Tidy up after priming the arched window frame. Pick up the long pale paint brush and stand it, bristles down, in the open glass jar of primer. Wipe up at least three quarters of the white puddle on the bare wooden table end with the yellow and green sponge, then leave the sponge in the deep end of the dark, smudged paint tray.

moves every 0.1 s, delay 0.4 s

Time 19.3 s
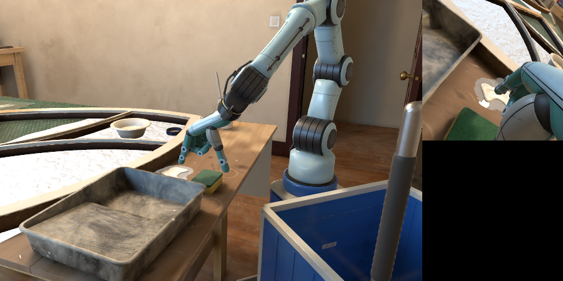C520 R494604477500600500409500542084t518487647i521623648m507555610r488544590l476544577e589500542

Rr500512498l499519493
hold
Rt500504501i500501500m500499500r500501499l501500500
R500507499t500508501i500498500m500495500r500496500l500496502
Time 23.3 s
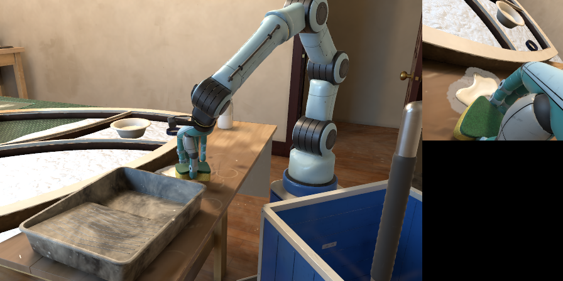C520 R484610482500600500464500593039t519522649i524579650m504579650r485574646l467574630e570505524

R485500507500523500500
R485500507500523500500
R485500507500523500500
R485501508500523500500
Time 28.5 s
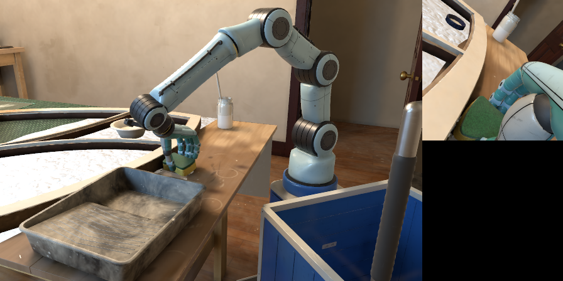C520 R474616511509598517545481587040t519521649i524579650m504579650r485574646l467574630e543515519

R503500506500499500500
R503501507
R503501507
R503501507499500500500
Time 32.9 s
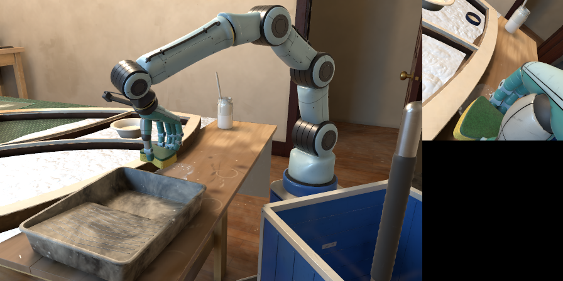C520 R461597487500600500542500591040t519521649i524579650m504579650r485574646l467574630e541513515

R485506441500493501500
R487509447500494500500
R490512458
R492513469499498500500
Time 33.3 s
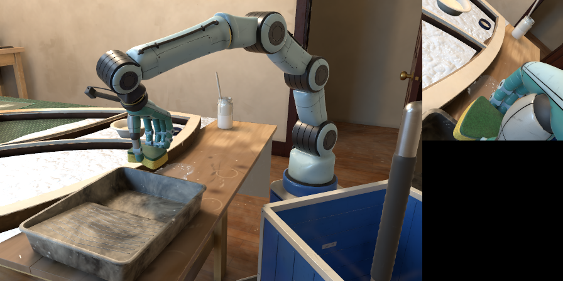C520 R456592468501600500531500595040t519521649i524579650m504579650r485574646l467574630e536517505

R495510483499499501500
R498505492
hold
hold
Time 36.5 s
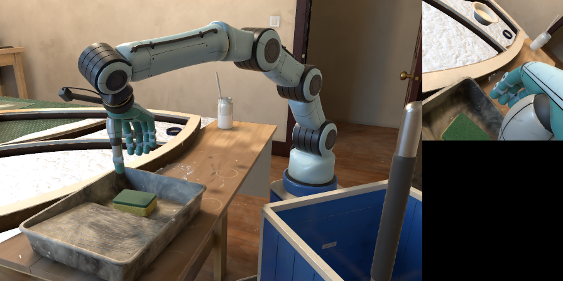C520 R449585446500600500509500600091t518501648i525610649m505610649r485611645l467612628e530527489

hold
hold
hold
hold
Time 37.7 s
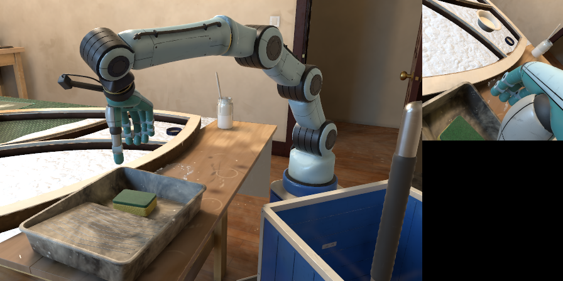C520 R449580445500600500504500600102t517495648i525616649m505615649r485616645l467615627e531525489

hold
hold
hold
hold
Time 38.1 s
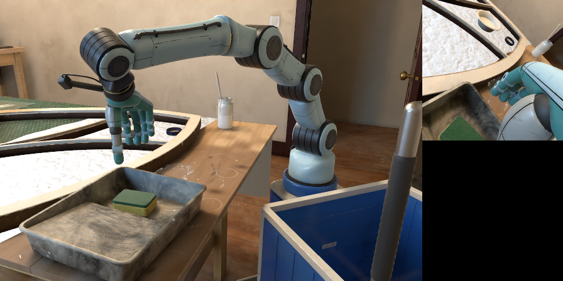C520 R449580445500600500504500600102t517495648i525616649m505615649r485616645l467615627e531525489

hold
hold
hold
hold
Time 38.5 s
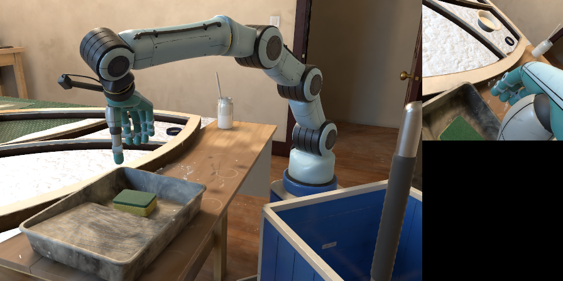C520 R449580445500600500504500600102t517495648i525616649m505615649r485616645l467615627e531525489

done
